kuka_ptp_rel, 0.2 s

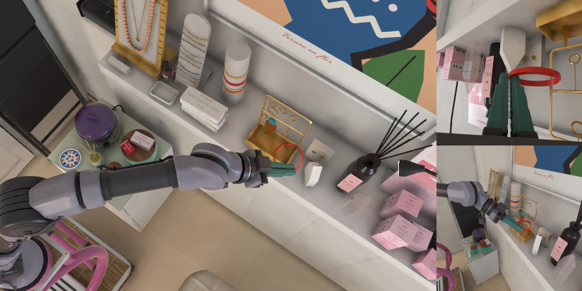R joints 36 27 -8 65 -8 37 -6, 831 -645 125, 59 -59 -54, 71 71 0, 3. Camera 468 -650 1088, 31 18 -94, 57 -82 3

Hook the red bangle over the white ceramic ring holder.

PTP_REL {A1 3.41, A2 5.95, A3 1.55, A4 -9.58, A5 1.67, A6 2.28, A7 -3.47}
GRIP(0.4)
